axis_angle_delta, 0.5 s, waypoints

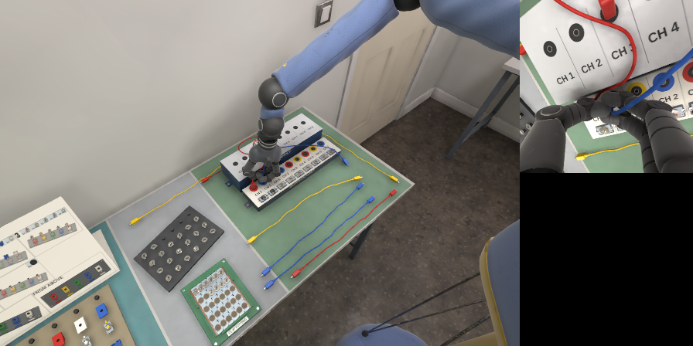R 654 -509 61, 16 7 -99, -91 -38 -17, 0, tips 0 -5 155, 15 0 157, -15 1 158. Base. Camera 494 119 921, 15 -60 -79, -98 -20 -4

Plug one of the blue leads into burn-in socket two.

position: -0.3 0.0 -1.4; rotation: 0.53 -0.84 -0.08 0.6; gripper: 0.0; thumb: 0.0 1.6 -1.0; index: 0.0 -1.4 -0.8; middle: 0.0 -1.5 -0.9
base: 0.0 0.0 0.0
